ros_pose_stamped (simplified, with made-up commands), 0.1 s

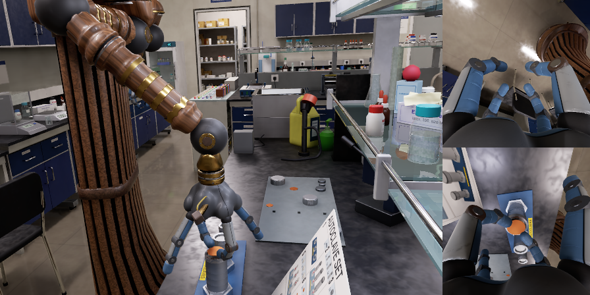R 315 -765 129, 0 0 -100, -46 89 0, 32, tips 0 -26 163, 122 0 174, 0 26 163, -126 0 173. L -56 635 284, 0 0 -100, 90 -43 0, 60, tips 0 40 179, 39 0 178, 0 -39 178, -39 0 178. Base. Camera 307 -1538 606, 4 96 -27, 100 -6 -4
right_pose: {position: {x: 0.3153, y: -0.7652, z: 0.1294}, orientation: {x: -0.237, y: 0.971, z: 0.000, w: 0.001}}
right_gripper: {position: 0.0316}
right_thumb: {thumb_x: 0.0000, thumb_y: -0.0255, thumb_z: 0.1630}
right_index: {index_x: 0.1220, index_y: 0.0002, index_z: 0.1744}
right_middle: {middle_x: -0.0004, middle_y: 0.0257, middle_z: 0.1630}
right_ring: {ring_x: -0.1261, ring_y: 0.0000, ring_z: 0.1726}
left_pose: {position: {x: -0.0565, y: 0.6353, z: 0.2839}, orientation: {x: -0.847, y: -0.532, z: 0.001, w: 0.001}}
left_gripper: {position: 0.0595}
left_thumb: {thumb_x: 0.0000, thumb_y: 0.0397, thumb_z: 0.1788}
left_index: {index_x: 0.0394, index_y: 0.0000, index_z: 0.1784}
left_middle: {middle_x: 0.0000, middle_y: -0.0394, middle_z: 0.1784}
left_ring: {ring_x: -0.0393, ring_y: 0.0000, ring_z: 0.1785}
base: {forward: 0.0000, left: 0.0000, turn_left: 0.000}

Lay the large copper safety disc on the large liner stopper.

right_pose: {position: {x: 0.3148, y: -0.7648, z: 0.1255}, orientation: {x: -0.237, y: 0.971, z: -0.001, w: 0.001}}
right_gripper: {position: 0.0166}
right_thumb: {thumb_x: 0.0000, thumb_y: -0.0228, thumb_z: 0.1613}
right_index: {index_x: 0.1223, index_y: 0.0002, index_z: 0.1740}
right_middle: {middle_x: -0.0003, middle_y: 0.0200, middle_z: 0.1599}
right_ring: {ring_x: -0.1260, ring_y: 0.0000, ring_z: 0.1726}
left_pose: {position: {x: -0.0563, y: 0.6352, z: 0.2840}, orientation: {x: -0.847, y: -0.532, z: 0.001, w: 0.002}}
left_gripper: {position: 0.0594}
left_thumb: {thumb_x: 0.0000, thumb_y: 0.0395, thumb_z: 0.1784}
left_index: {index_x: 0.0398, index_y: 0.0000, index_z: 0.1786}
left_middle: {middle_x: 0.0000, middle_y: -0.0398, middle_z: 0.1786}
left_ring: {ring_x: -0.0397, ring_y: 0.0000, ring_z: 0.1786}
